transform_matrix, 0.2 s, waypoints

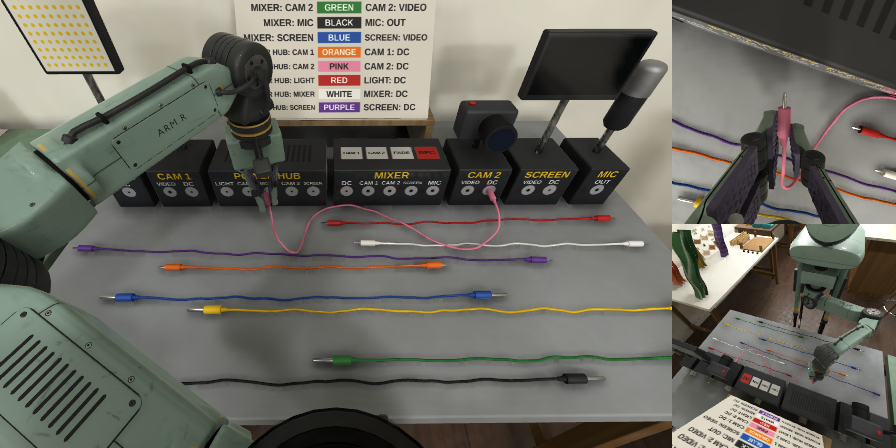R 708 131 908, 5 0 -100, 31 -95 2, 10. Base. Head 0 46. Camera 237 0 1322, 70 0 -72, 0 -100 0
matrix: 0.948 0.313 0.053 0.708 0.313 -0.950 0.002 0.131 0.051 0.015 -0.999 0.908; gripper: 0.010
base: 0.000 0.000 0.000
head: -0.001 0.801

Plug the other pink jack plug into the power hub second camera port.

matrix: 0.986 0.157 0.053 0.716 0.157 -0.988 -0.004 0.109 0.051 0.012 -0.999 0.898; gripper: 0.000
head: -0.002 0.799
